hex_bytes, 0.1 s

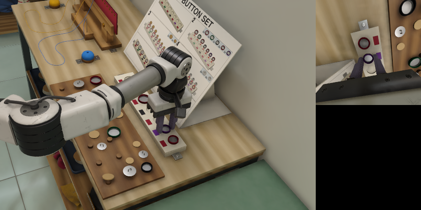R 95 741 735, 1 100 1, -89 1 -46, 30. Camera 774, 7 67 74, 100 -10 0

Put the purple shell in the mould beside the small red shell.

800800800800800800990
